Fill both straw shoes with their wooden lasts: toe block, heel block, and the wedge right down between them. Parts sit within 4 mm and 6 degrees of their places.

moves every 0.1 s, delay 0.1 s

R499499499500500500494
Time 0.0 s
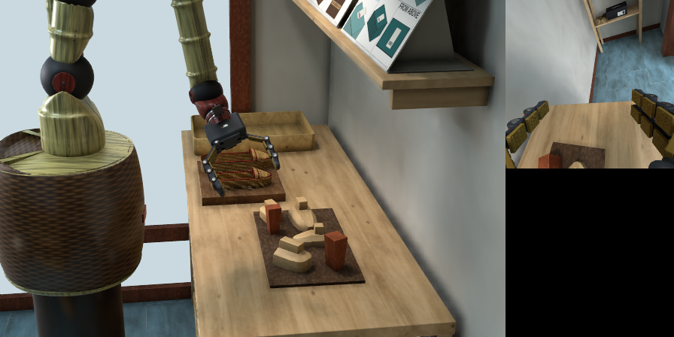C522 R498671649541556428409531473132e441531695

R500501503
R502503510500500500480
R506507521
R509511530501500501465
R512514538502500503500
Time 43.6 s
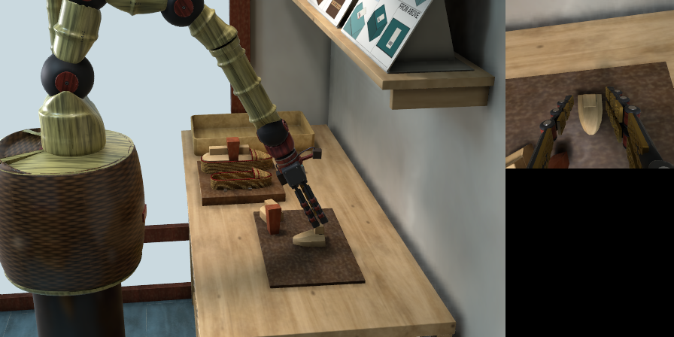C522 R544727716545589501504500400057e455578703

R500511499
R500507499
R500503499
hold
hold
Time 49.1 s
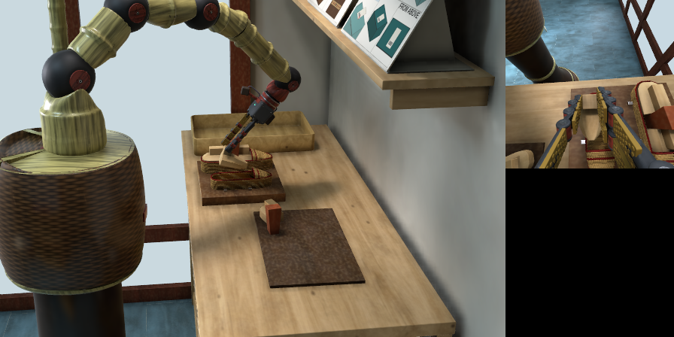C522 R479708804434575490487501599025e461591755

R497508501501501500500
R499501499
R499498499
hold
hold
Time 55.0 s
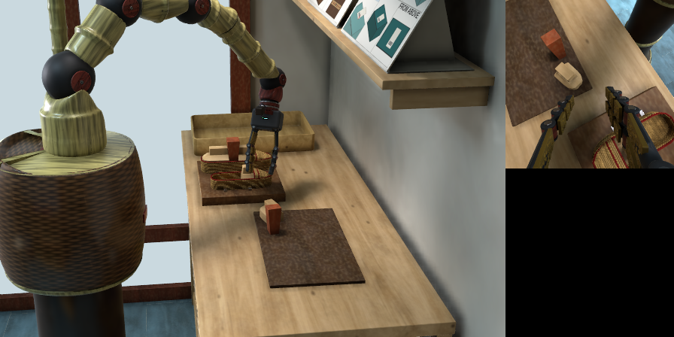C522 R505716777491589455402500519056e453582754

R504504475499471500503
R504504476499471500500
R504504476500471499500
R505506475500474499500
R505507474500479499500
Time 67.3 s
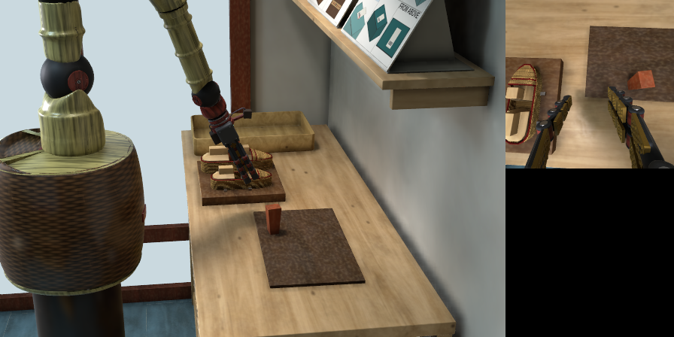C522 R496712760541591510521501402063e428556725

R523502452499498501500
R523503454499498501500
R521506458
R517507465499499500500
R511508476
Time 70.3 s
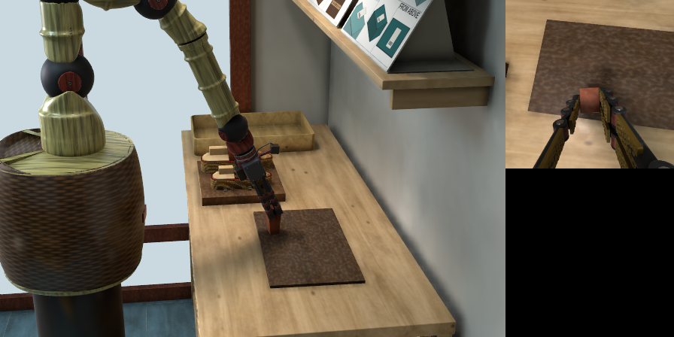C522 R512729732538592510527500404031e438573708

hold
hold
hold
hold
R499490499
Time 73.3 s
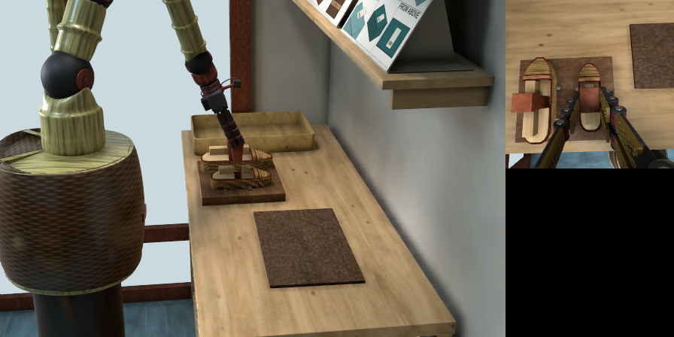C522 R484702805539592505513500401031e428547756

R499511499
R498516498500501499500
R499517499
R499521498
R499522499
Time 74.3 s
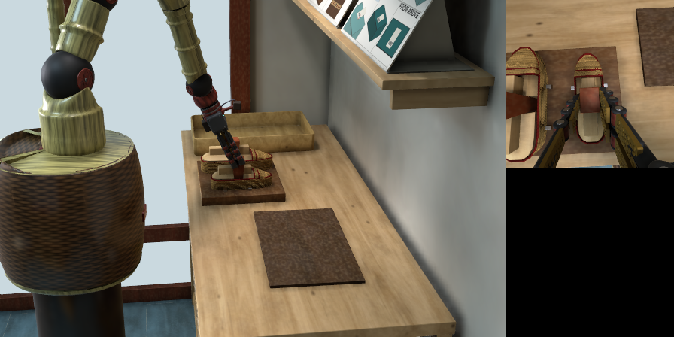C522 R485720805540592504512500401031e431562761

R499500498
hold
hold
hold
R498499498500500500519
R499498498
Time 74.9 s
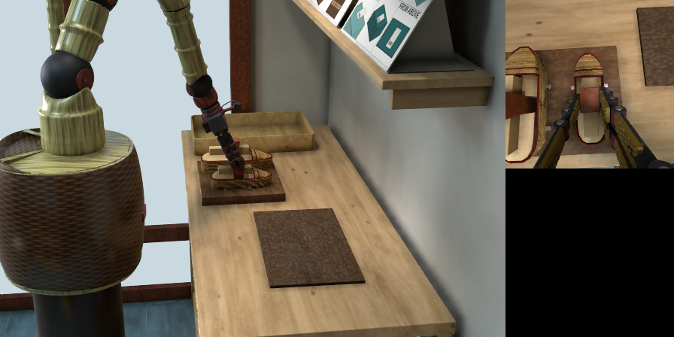C522 R485720805540592505512500401031e431563762

hold
hold
hold
R498498499
hold
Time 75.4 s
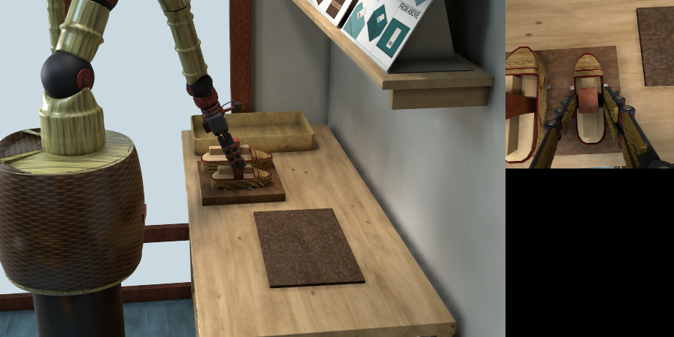C522 R485720805540592505512500401050e431563762

hold
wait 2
R498490498
R497481498500500500503
R496470498
R494464496500500500526
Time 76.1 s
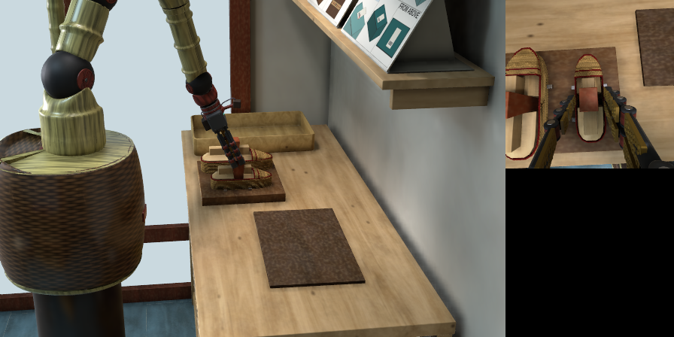C522 R484717805540592505512500401050e430560761

R493456494
R491454489500500500540
R489457486500500500540
R489465484500500500540
R491474486
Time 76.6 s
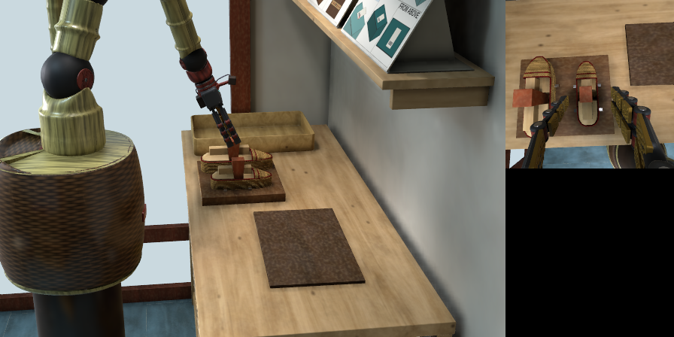C522 R480695801540592506512501401083e422540749

R494483489
R496492494
hold
R499498499
hold
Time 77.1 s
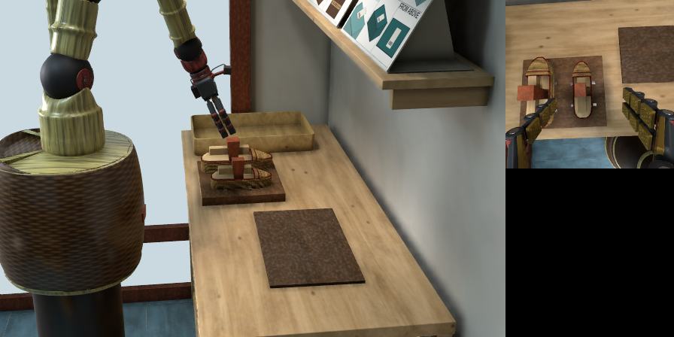C522 R478689798540592505512500401110e420536746

hold
hold
hold
hold
hold
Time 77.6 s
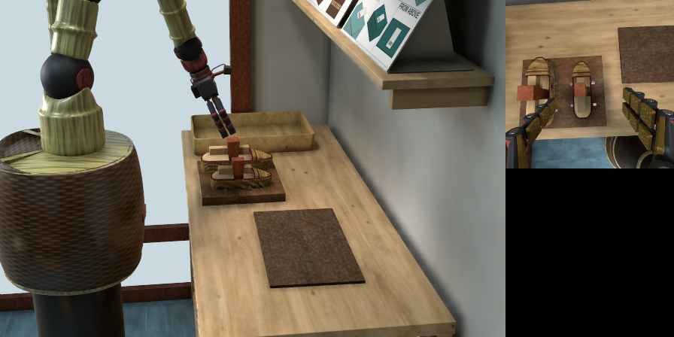C522 R478689798540592505512500401110e420536746

hold
hold
hold
hold
hold
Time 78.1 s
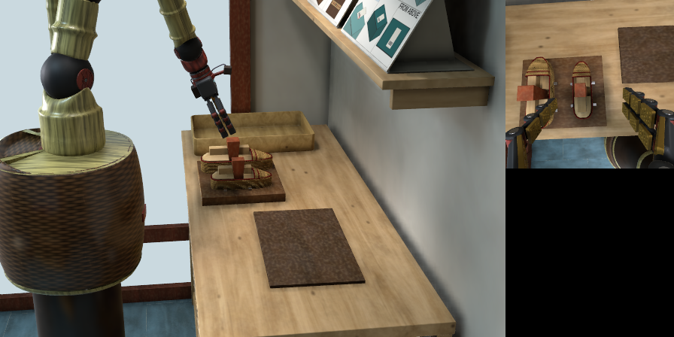C522 R478689798540592505512500401110e420536746

hold
hold
hold
hold
hold
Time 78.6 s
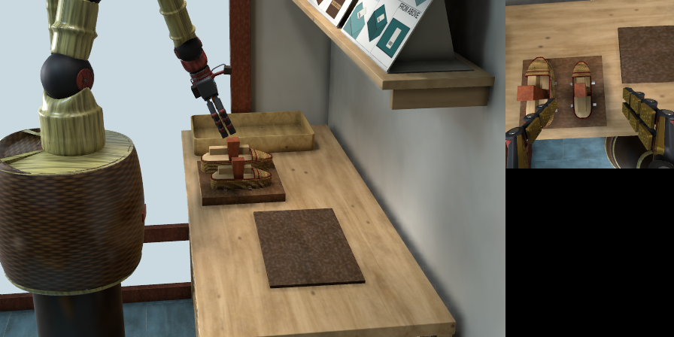C522 R478689798540592505512500401110e420536746

done
